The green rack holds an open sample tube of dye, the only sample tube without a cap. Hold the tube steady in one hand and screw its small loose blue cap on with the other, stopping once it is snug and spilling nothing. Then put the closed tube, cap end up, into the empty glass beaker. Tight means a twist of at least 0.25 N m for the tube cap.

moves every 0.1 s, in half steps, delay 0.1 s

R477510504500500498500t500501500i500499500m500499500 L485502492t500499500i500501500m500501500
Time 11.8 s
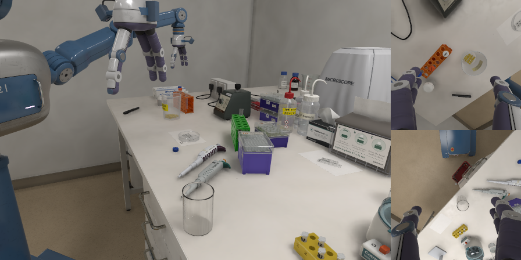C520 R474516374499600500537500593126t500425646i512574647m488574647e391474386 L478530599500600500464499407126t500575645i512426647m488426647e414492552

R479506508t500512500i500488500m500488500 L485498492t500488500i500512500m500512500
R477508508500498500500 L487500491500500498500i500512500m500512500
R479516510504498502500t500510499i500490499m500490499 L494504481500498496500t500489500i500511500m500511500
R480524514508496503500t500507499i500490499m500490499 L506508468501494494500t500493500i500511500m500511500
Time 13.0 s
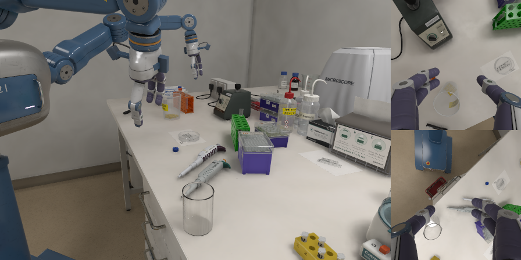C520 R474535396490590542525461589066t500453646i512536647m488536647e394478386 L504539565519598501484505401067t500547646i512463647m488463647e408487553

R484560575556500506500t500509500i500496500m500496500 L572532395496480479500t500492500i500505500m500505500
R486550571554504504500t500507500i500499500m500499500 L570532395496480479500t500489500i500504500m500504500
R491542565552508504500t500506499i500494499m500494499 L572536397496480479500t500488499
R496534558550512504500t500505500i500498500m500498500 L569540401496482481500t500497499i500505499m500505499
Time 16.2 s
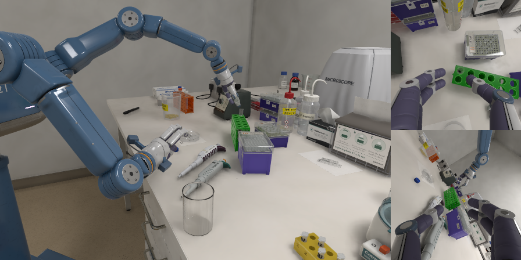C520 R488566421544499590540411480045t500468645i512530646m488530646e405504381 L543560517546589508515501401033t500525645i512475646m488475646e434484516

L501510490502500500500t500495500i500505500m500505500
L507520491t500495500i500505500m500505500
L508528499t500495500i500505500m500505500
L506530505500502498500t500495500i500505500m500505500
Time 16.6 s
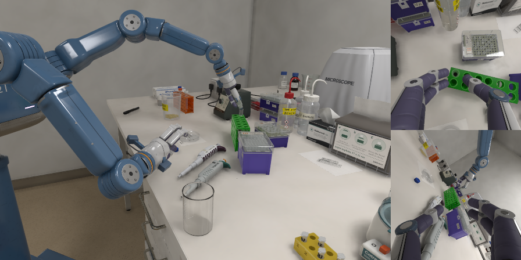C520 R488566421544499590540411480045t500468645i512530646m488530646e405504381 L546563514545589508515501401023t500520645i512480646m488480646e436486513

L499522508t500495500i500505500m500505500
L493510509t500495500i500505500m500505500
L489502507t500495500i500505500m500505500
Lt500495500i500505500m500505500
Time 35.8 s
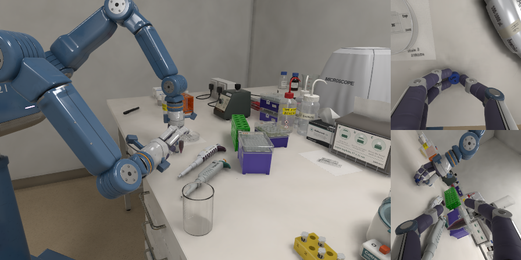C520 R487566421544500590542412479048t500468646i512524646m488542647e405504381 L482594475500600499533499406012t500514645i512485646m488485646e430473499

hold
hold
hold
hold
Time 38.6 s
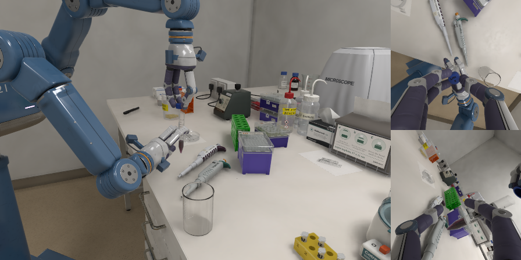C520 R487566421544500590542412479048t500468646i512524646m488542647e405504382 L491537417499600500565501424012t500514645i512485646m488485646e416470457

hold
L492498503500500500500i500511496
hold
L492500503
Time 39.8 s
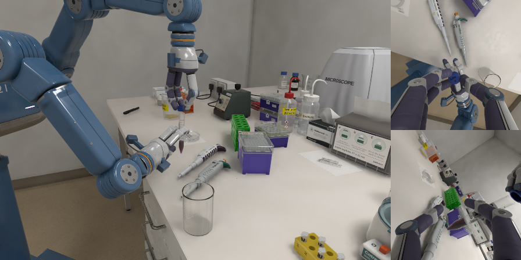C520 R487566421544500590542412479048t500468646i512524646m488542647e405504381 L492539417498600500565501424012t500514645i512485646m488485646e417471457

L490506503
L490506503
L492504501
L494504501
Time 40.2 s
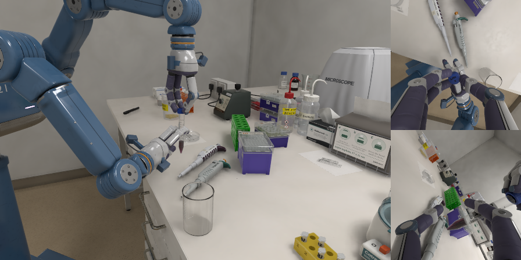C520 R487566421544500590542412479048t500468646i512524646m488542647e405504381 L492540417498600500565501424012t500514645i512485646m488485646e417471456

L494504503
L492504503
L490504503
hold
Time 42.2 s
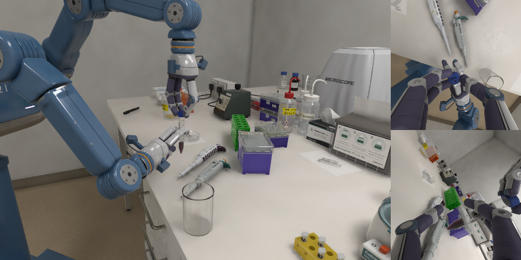C520 R487566421544500590542412479047t500468646i512523645m488541647e405504381 L492542417498600500565501424012t500515645i512486646m488485646e417471456

L492500501500520500500t500483492i500512495m500513495
L492500501498542500500t500482492i500513495m500514495
L490500503498568500500
L490500503498588500500
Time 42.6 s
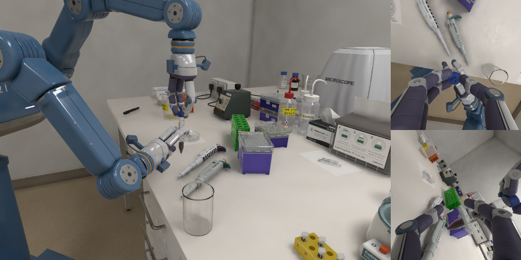C520 R487566421544500590542412479047t500468646i512523645m488541647e405504381 L492542416498600500547501412012t500514645i512486646m488485646e417472456

L490500501498596500500
L490500501498600500500
L490500503498598500500
L492500503498600500500
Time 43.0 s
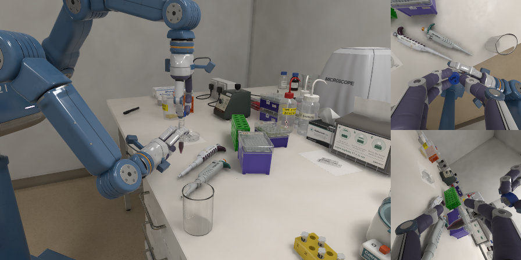C520 R487566421544500590542412479047t500468646i512523645m488540647e405504381 L492542416499600500468500405012t500514645i512486646m488485646e417471456

L492500503498600500500
L492500503498600500500
L492500503498598500500
L491500505498598502500
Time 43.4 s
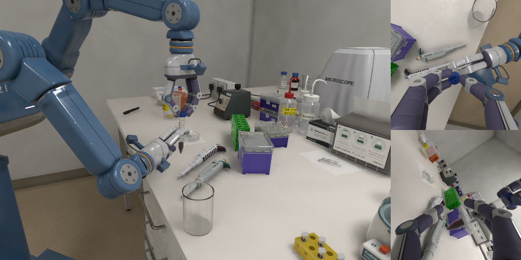C520 R487566421544500590542412479047t500468646i512523645m488540647e405504381 L491542417499600500412499452012t500514645i512486646m488485646e416470456

L491500505498600502500
L494500503498598500500
L494500503498596500500
L494500503498598500500
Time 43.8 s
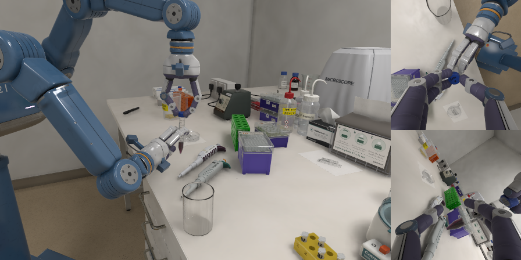C520 R487566421544500590542412479047t500468646i512523645m488540647e405504381 L491542417498600500403498524011t500514645i512486646m488485647e416470456

L494500503498598500500
L494500503498600500500
L494500503498600500500
L494500503498600500500
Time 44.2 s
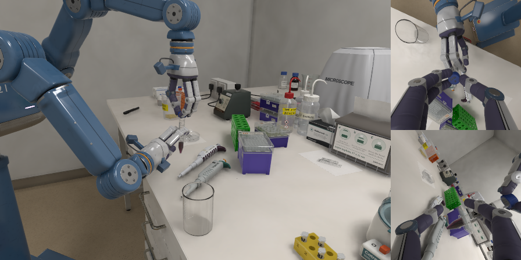C520 R487566421544500590542412479047t500468646i512523645m488540647e405504381 L491542417498600500438499579011t500514645i512486646m488485647e416470457

L494500503498596500500
L494500501498600500500
L496500502498598500500
L496500502498598500500
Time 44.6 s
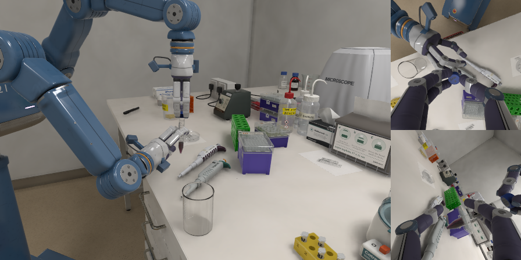C520 R487566421544500590542412479047t500468646i512523645m488540647e405504381 L492543417499600500506500600011t500514645i512486646m488485647e417470457

L494500501498600500500
L494500501500598500500
L494500501500598500500
L494500499498598500500m500515494
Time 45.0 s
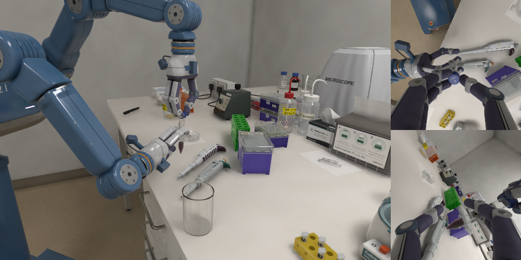C520 R487566421544500590542412479047t500468646i512523645m488540647e405504381 L492543417498600501573501569012t500514645i512486646m488485647e417471457

L492500499498598500500
L492500501498596500500
L492500501498580500500
L492500501498556500500
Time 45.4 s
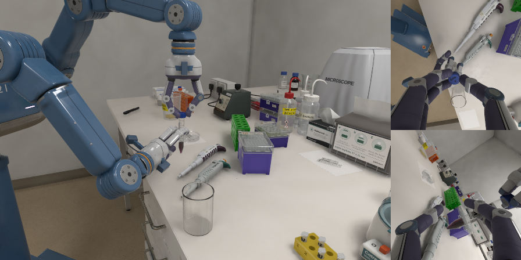C520 R487566421544499590542412479047t500468646i512523645m488540647e405504381 L492543417498600500600502498011t500514645i512486646m488485646e418471456

L492500501500530500500
hold
hold
hold
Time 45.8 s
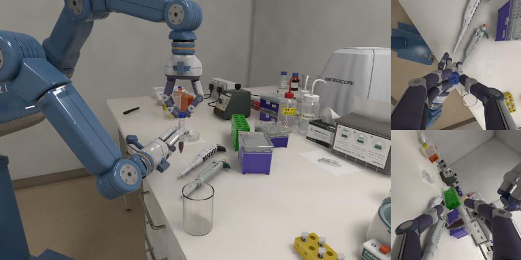C520 R487566421544499590542412479047t500468646i512523645m488540647e405504381 L492543417498600501599502485011t500514645i512486646m488485646e418472456

hold
hold
hold
hold
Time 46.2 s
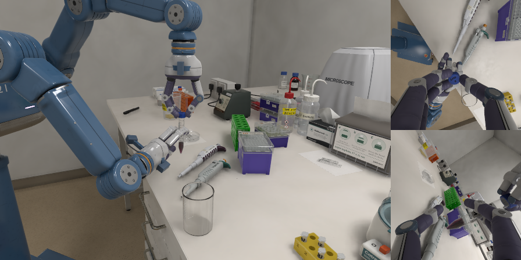C520 R487566421544499590542412479047t500468646i512523645m488540647e405504381 L492543417498600501599502486011t500514645i512486646m488485646e418472456

hold
Lt500490496i500507498m500508497
Lt500499500i500501500m500501500
Lt500502500i500498500m500498500
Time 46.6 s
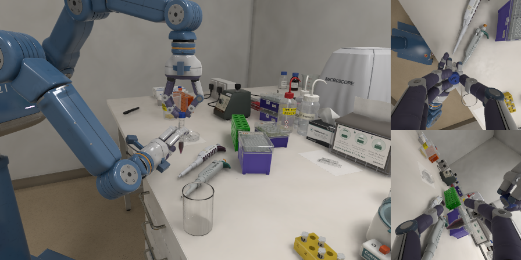C520 R487566421544499590542412479047t500468646i512523645m488540647e405504381 L492543417498600501599502486012t500515645i512485646m488485647e418472456

Lt500503500i500496500m500496500
Lt500506499i500494500m500494500
Lt500507499i500493500m500493500
Lt500505500i500496501m500496500
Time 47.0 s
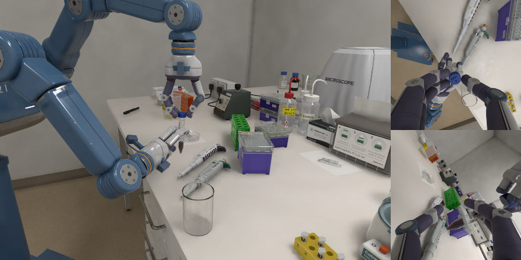C520 R487566421544500590542412479047t500468646i512523645m488540647e405504381 L492543417498600501599502486024t500521645i512480646m488479647e418472456

Lt500502500i500499500m500499500
hold
Li500501500
L492498503498490500500
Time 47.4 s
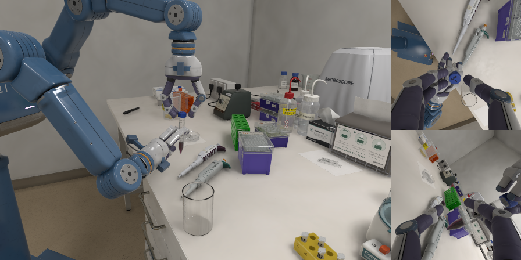C520 R487566421544500590542412479047t500468646i512523645m488540647e405504381 L492543417498600501599502486028t500523645i512478646m488478647e418472456

L492498503500470500500
L492498503500444498500
L492498503500418498500
L490496503502400500500
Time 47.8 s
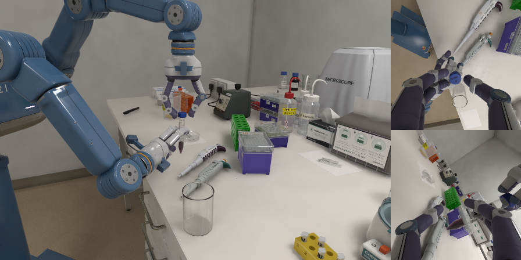C520 R487566421544500590542412479047t500468646i512523645m488540647e405504381 L492543417499600500599501517027t500523645i512479646m488478647e417471456

L490496503502392500500
L492498503502392500500
L491496505500392500500
L491498505500402498500
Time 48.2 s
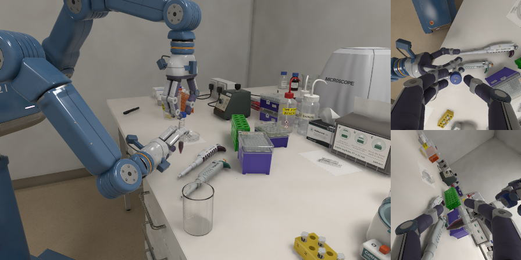C520 R487566421544500590542412479047t500468646i512523645m488540647e405504381 L492543417498600500547501588027t500523645i512479646m488478647e417471457

L492498503502420498500
L490498503502448500500
L492498501500476500500
L494498501498492500500
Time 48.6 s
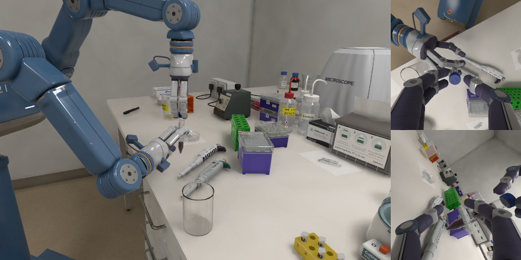C520 R487566421544500590542412479047t500468646i512523645m488540647e405504381 L491542418499600501508499600027t500523645i512479646m488478647e416470457

hold
L492498503500500500500
hold
hold
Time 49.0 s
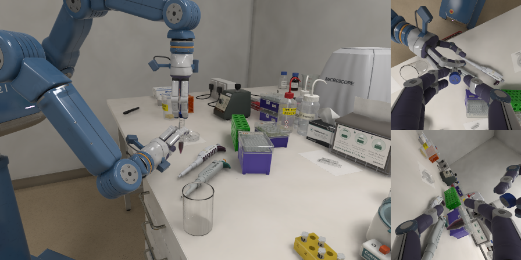C520 R487566421544500590542412479047t500468646i512523645m488540647e405504381 L492542418499600500506500600027t500523645i512479646m488478647e416470457

hold
hold
L492500501
hold
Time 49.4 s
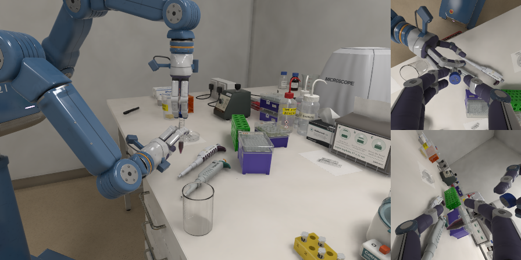C520 R487566421544500590542412479047t500468646i512523645m488540647e405504381 L492542418499600500506500600027t500523645i512479646m488478647e416470457

hold
L494498501
hold
Lt500496500i500504500m500505500
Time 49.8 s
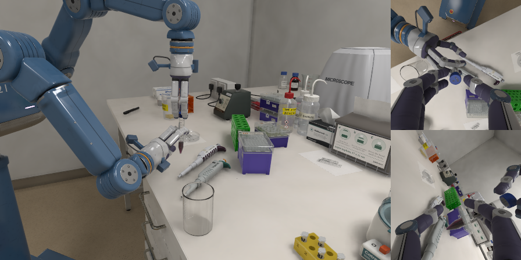C520 R487566421544500590542412479047t500468646i512523645m488540647e405504381 L492542417498600500506500600027t500523645i512479646m488478647e416470457

hold
Lt500496500i500505500m500505500
Lt500496500i500505500m500505500
Lt500496500i500505500m500505500
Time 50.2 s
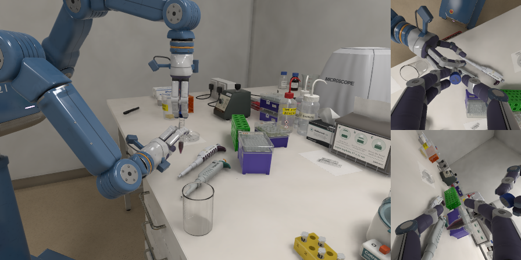C520 R487566421544500590542412479047t500468646i512523645m488540647e405504381 L492542417498600500506500600019t500519645i512483646m488483647e417470457

Lt500498500i500505500m500505500
Lt500501500i500505500m500500499
Lt500496498i500502499m500504498
Lt500486495i500508497m500510496
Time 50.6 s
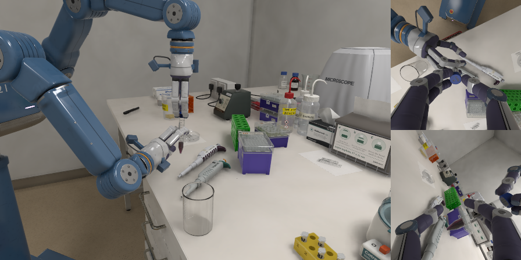C520 R487566421544500590542412479047t500468646i512523645m488540647e405504381 L492542417499600500506500600015t500519646i512487647m488485647e417470457

Lt500481492i500511495m500514495
hold
Lt500484493i500512495m500515495
hold
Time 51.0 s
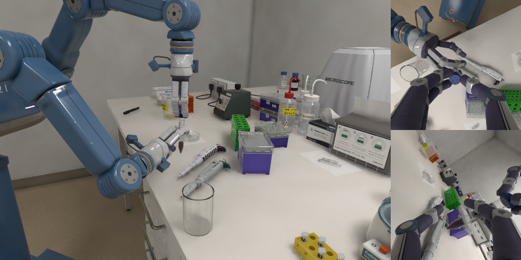C520 R487566421544500590542412479047t500468646i512523645m488540647e405504381 L492542417498600500506500600012t500516645i512488646m488485647e417470457

Li500511495
hold
L492498501500508500500
L492498501500516500500
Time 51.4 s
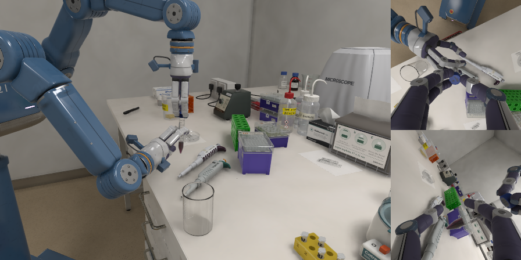C520 R487566421544500590542412479047t500468646i512523645m488540647e405504381 L492542417499600500508500600012t500516645i512488646m488486647e416470457

L494498501500526500500
L494498503498534500500
L494498503498536500500
L494498503500536500500
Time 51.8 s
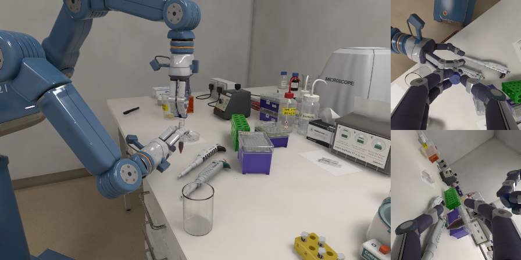C520 R487566421544500590542412479047t500468646i512523645m488540647e405504381 L492542417499600500527500596012t500516645i512488646m488486647e417470457

L494498501500536500500
L494498501500536500500
L494498501500534500500
L492498503498532500500t500482492i500513494m500516493
